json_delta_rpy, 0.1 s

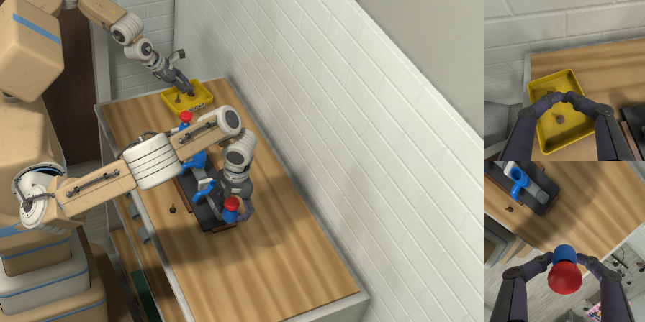R 450 -333 228, 0 0 -100, 62 -78 0, 31, tips 0 -24 145, 0 24 146. L 584 273 84, 66 -9 -74, -13 -99 1, 2, tips 0 9 145, 0 -9 146. Base. Camera -47 -1191 1512, 34 58 -74, 91 -41 10

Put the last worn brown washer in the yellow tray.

{"right": {"grip": 0.13}, "left": {"position": {"x": -0.4, "y": 0.0, "z": -7.2}, "grip": 0.00}}
